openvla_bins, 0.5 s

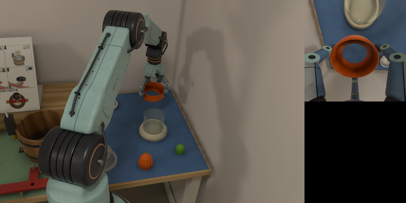R -1 -50 1294, -6 79 61, -97 -20 16, 106, tips 0 -63 148, 53 29 147, -52 29 147. Base. Camera 879, 6 -79 -60

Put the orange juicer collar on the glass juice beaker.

137 172 56 128 128 128 164 128 128 128 128 128 128 128 128 128 128 128 128
